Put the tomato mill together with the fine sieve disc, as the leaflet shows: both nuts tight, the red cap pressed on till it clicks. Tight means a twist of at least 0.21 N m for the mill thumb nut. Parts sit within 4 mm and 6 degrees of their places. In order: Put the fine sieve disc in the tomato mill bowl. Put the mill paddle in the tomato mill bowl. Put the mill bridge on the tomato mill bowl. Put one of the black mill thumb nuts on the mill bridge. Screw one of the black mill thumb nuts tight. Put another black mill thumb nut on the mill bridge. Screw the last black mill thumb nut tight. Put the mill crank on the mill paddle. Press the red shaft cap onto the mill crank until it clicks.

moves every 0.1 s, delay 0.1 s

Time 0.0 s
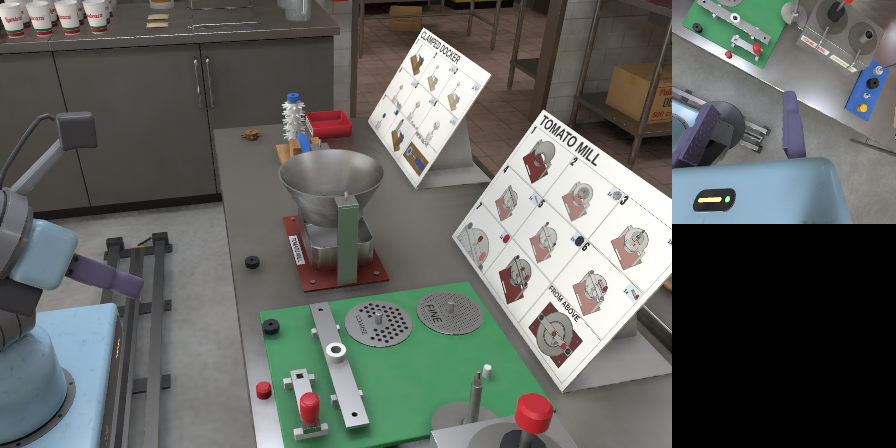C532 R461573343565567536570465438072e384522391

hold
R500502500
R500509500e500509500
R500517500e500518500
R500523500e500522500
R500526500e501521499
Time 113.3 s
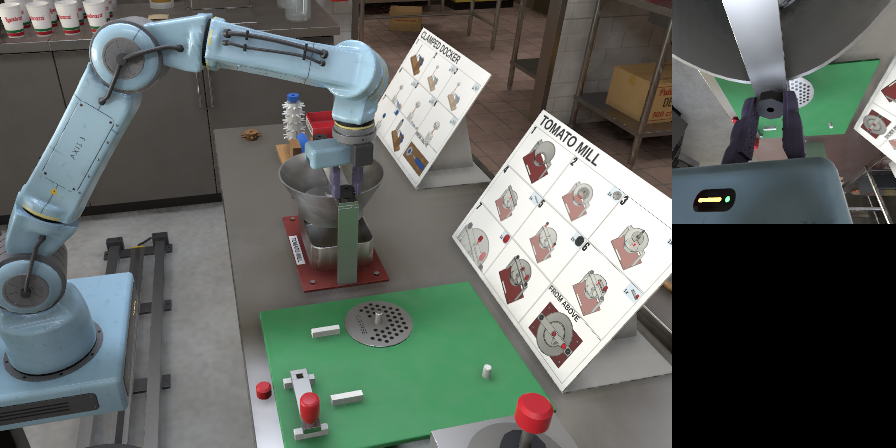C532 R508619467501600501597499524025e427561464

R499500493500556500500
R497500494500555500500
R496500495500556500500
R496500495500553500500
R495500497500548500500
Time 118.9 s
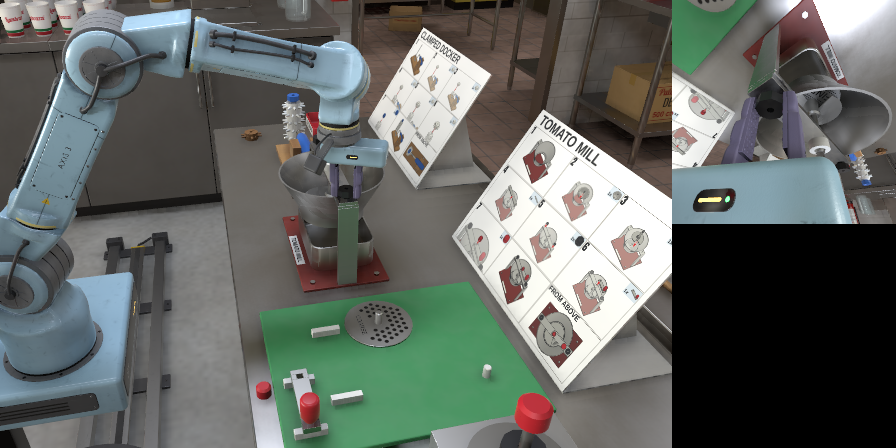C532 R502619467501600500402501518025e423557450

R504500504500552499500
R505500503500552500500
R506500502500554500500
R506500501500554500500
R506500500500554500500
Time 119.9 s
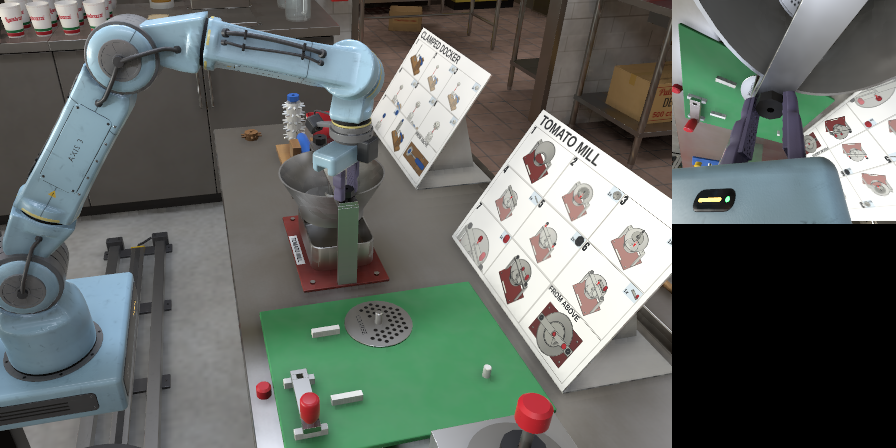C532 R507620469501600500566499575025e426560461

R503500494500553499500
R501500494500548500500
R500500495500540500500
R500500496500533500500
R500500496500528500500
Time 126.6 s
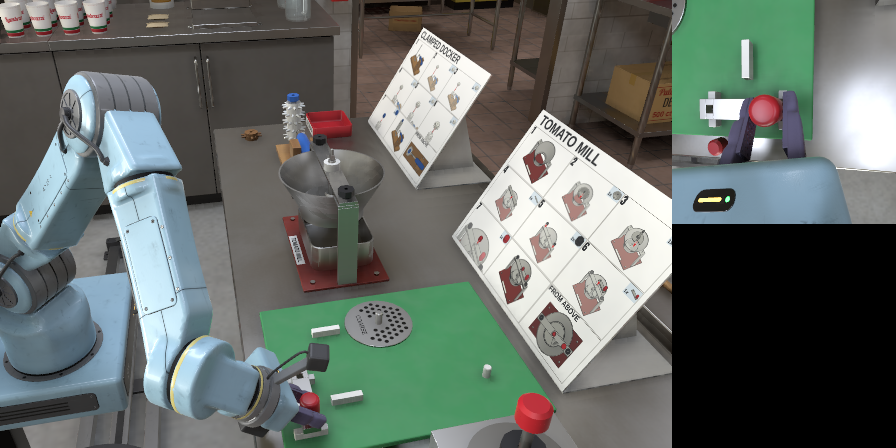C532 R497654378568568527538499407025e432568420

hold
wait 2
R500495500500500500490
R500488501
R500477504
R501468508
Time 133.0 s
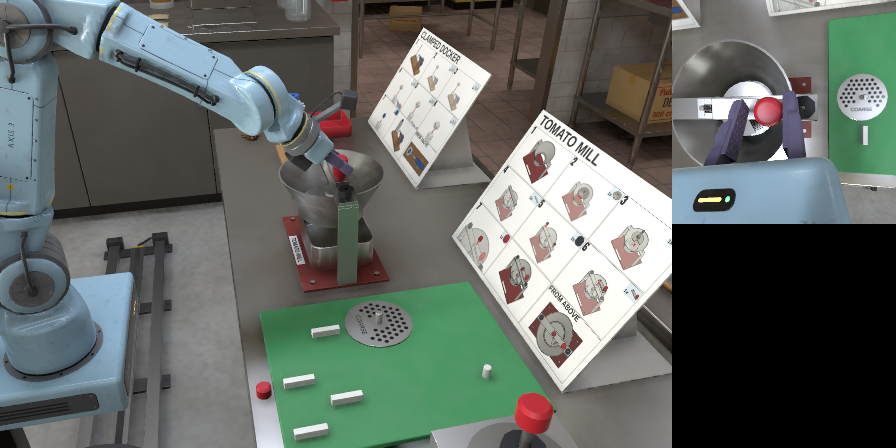C532 R506609471569567526536500407038e395547455

R489477493
R486481486500501500500
R485490478500501501500
R484503468500501501500
R483513460500502501500
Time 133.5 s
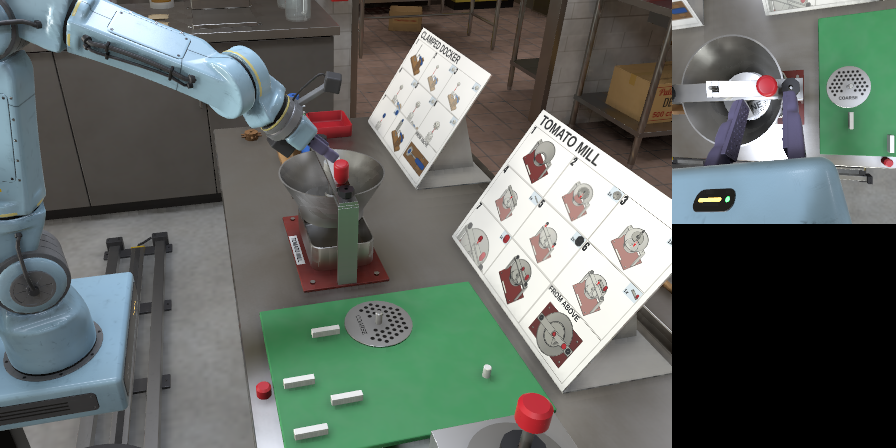C532 R499601463569568526535500406038e386545450

R482519455
R481521453500502501500
R481521452500502501500
R481521452499502501503
R482522453499502501503
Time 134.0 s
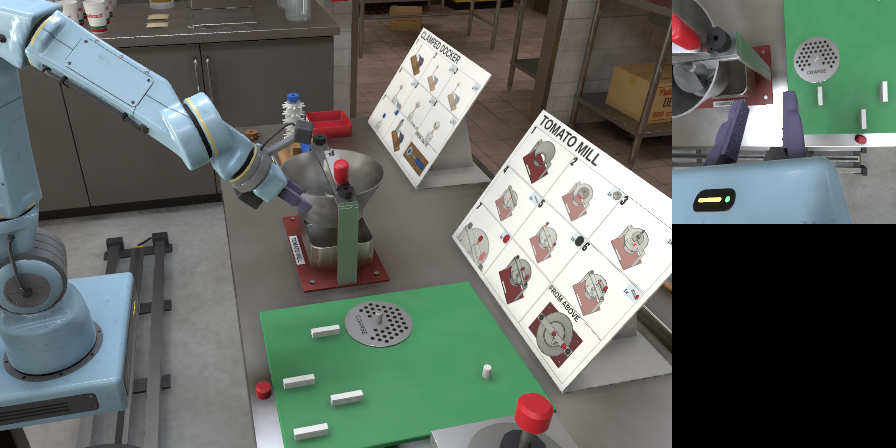C532 R489612438569569523532500405038e382545445

R481522452500502501500
R482521452500502501500
R481521452499502501500
R481521453499502501500
R482522454500502501500
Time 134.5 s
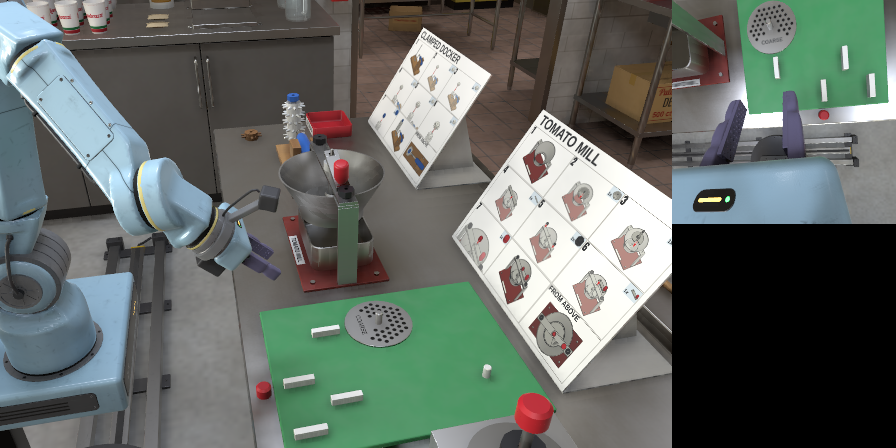C532 R480622415569570520529500404041e387545443

R484525457500502501500e536508495
R486529463500502501500
R490536474499502501500
R495542482499502501500
R501541492500502500500
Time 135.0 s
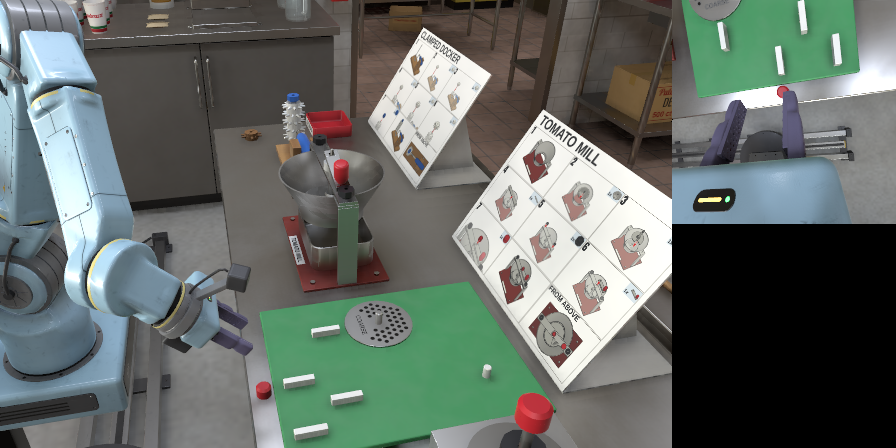C532 R472637394568571518525500403041e405550440

R504537497
R504524500
R504514501
R502506501
hold
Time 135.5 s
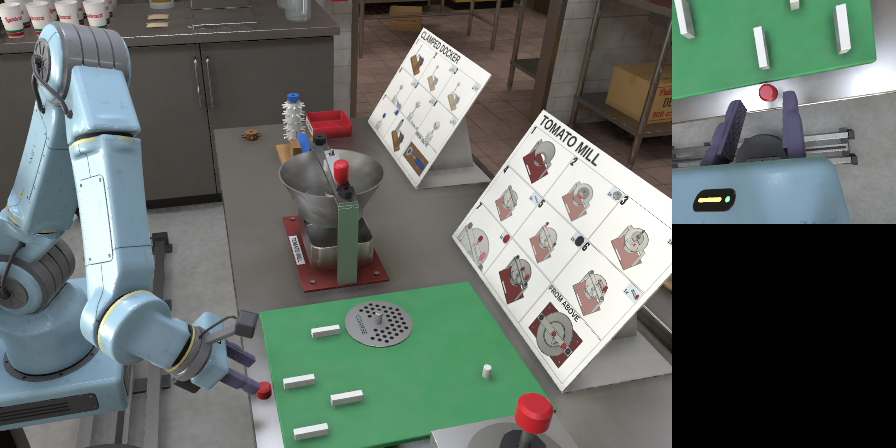C532 R474654392569571517523500403041e420557435

hold
hold
R502505504
R504510507
R507516508499500501500
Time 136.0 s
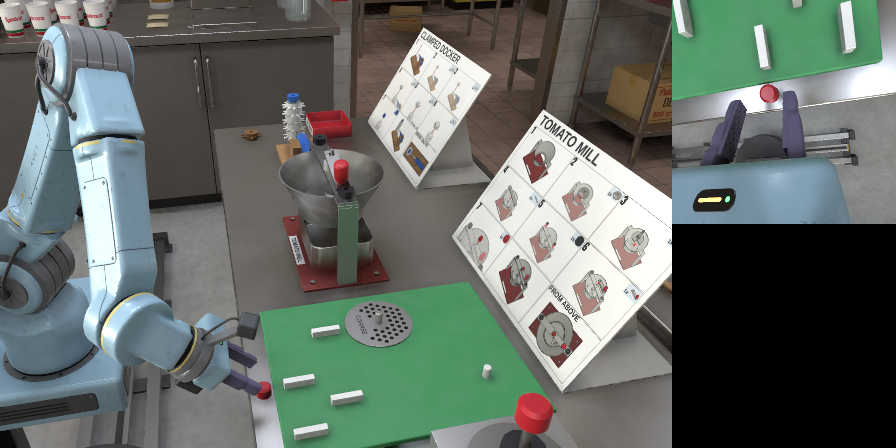C532 R475656393569571517524500403041e421558435

R507519507
R505515506
R502508504
hold
R501501500
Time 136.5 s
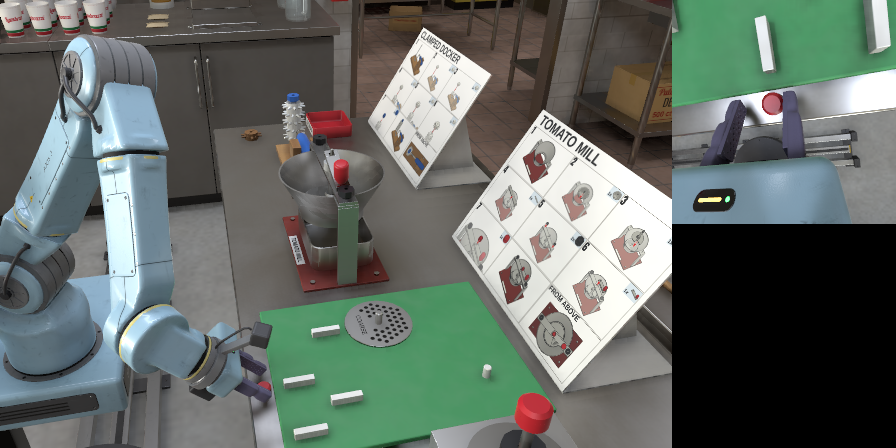C532 R477662396568572516524499403041e428561435

hold
R500500500500500500473
hold
hold
hold
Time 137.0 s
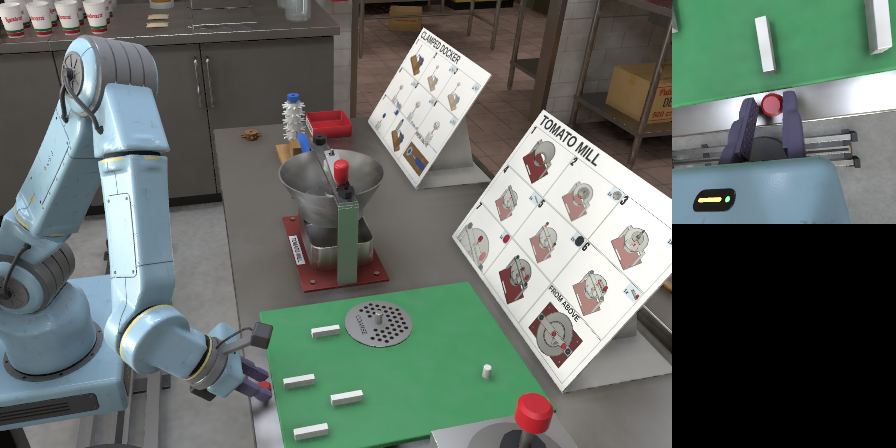C532 R477662396568572516524499403022e428561435

hold
hold
hold
R500500500500500500490
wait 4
R499495499
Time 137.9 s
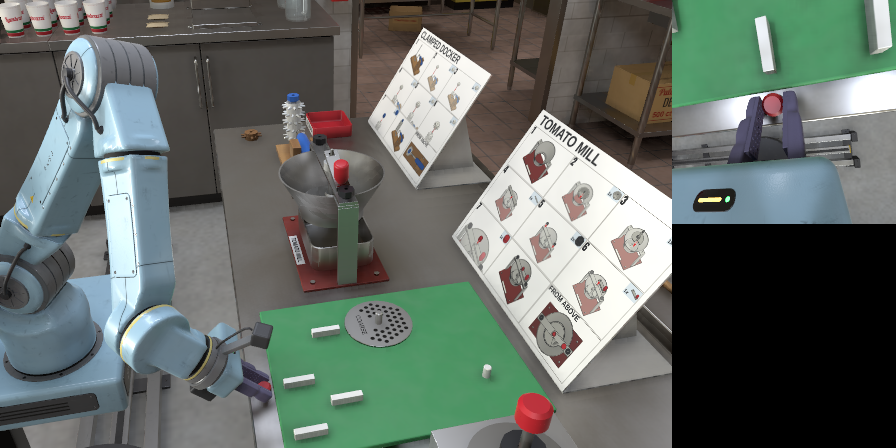C532 R477662396568572516524499403021e428561435

R497489499
R494480501
R494472504501499500500
R497464510501498500500
R500459516500497500500
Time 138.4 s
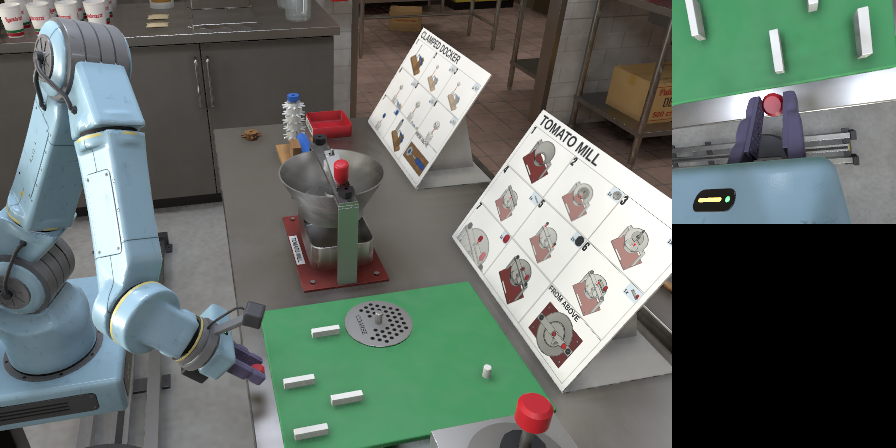C532 R475652397568571517524500403021e420556437

R504457524500496500500
R507456527500496500500
R509455530500495500500
R509455530500495500500
R510455530500495500500
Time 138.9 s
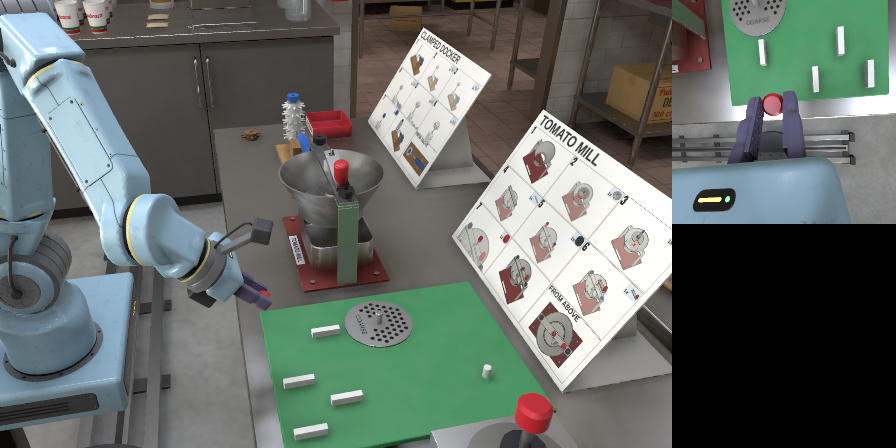C532 R478628411567571522532500405021e395547444

R509456530500496500500
R509456530501496500500
R509455531501495500500
R510459533500495500500
R510465535500495500500
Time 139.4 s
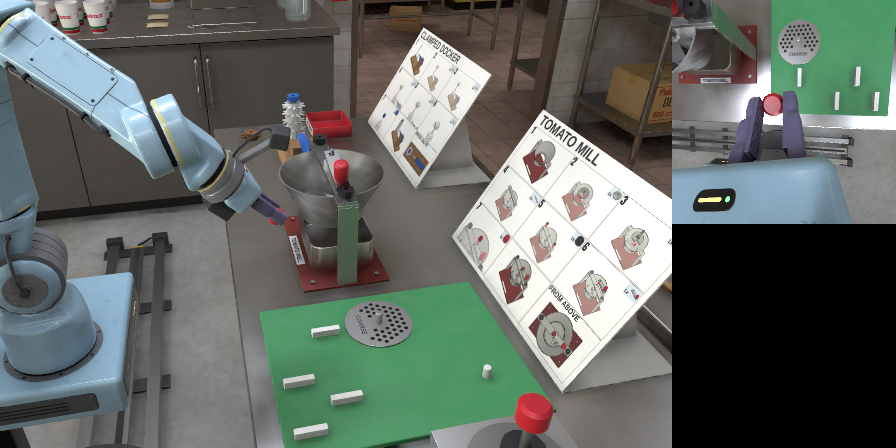C532 R483604427564571528540500408021e378545442

R512475540500495500500
R514484545500496500500
R515493550501496500500
R515498552501495499500
R516500553500495499500
